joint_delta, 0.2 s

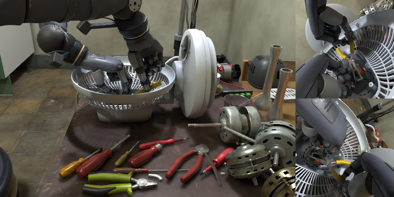R joints 87 8 -94 53 94 -56 -44, 687 -4 104, 26 -27 -93, 18 96 -23, 0, tips 17 38 124, 16 57 125, 7 45 63, -10 43 56, -22 42 51. L joints 75 25 -100 100 -164 76 -84, 610 58 49, 32 3 -95, -94 -6 -32, 5, tips 14 -38 122, 24 -57 124, 6 -59 124, -10 -41 61, -21 -41 55. Torso joints 350. Camera 666 -646 396, 3 89 -45, 100 -2 2

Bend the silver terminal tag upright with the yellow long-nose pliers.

R509492483500480489563501t504530485i507467481m500500501r500500500l501499500 L494498497491500493501498t501499501i500499500m500503500r500500500l500501500
